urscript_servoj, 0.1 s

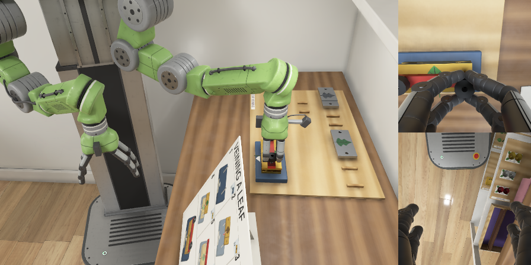R joints -45 -42 92 64 118 150 73, 316 38 92, 0 0 -100, 0 100 0, 126, tips 18 -74 147, 18 74 147, -18 74 147, -18 -74 147. L joints 50 -29 94 43 53 -138 167, 330 494 83, 0 0 -100, 96 -28 0, 0, tips 19 7 146, 18 -8 146, -18 -7 146, -18 7 146. Torso joints 634. Base. Camera 1057 242 755, -79 6 -61, 12 99 -7
servoj([-0.7849, -0.7417, 1.6112, 1.1104, 2.0638, 2.6166, 1.2780]) # right
rq_move(0) # right
set_thumb([0.018, -0.074, 0.147]) # right
set_index([0.018, 0.074, 0.147]) # right
set_middle([-0.018, 0.074, 0.147]) # right
set_ring([-0.018, -0.074, 0.147]) # right
servoj([0.8676, -0.5090, 1.6429, 0.7529, 0.9174, -2.4153, 2.9141]) # left
rq_move(255) # left
set_thumb([0.019, 0.007, 0.146]) # left
set_index([0.018, -0.008, 0.146]) # left
set_middle([-0.018, -0.007, 0.146]) # left
set_ring([-0.018, 0.007, 0.146]) # left
set_torso([0.634])
set_base([0.000, 0.000, 0.0000])

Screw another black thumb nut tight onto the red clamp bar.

servoj([0.8683, -0.5075, 1.6262, 0.7601, 0.9054, -2.3980, 2.9015]) # left
set_thumb([0.017, -0.005, 0.140]) # left
set_index([0.020, 0.011, 0.136]) # left
set_middle([-0.016, 0.009, 0.138]) # left
set_ring([-0.016, -0.011, 0.137]) # left
set_base([0.000, 0.000, -0.0003])
